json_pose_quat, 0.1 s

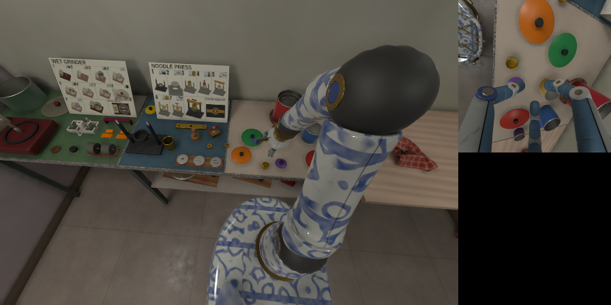R 461 7 158, 34 1 -94, 91 -27 32, 38, tips 0 -27 146, 23 13 147, -23 14 146. Base. Head 5 58. Camera 8 157 795, 53 5 -85, 9 -100 0
{"arm": {"position": [0.461, 0.007, 0.158], "rotation": [0.100, 0.786, 0.594, 0.138], "gripper": 0.038, "thumb": [0.000, -0.027, 0.146], "index": [0.023, 0.013, 0.147], "middle": [-0.023, 0.014, 0.146]}, "base": [0.000, 0.000, 0.000], "head": [0.089, 1.011]}

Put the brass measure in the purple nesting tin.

{"arm": {"position": [0.453, 0.004, 0.120], "rotation": [0.053, 0.800, 0.593, 0.077]}}
